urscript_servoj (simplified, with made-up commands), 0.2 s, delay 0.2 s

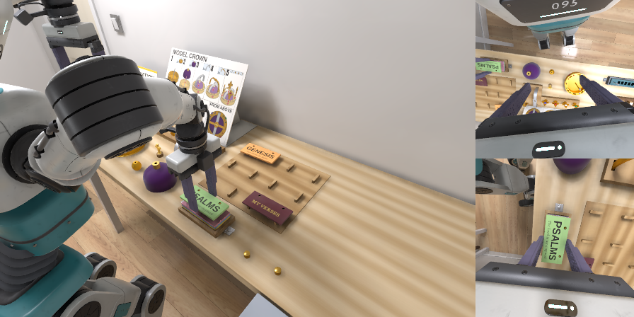R joints 22 128 -32 140 111 -61 132, 244 -392 65, 0 0 -100, 96 -27 0, 57. L joints 133 6 -86 89 -47 98 -92, 303 -41 297, 0 0 -100, 0 100 0, 128. Torso joints 304. Base. Camera -169 -718 580, 71 37 -60, 42 -90 -6
right: servoj([0.3796, 2.2374, -0.5550, 2.4349, 1.9427, -1.0728, 2.3028])
right: rq_move(141)
left: servoj([2.3236, 0.1050, -1.4929, 1.5447, -0.8187, 1.7156, -1.6115])
left: rq_move(0)
set_torso([0.304])
set_base([0.000, 0.000, 0.0000])

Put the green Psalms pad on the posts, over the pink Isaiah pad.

right: servoj([0.3614, 2.2272, -0.5649, 2.4383, 1.9152, -1.0532, 2.3168])
right: rq_move(149)
left: servoj([2.3232, 0.1044, -1.4931, 1.5438, -0.8187, 1.7158, -1.6119])
set_base([0.000, 0.000, -0.0001])
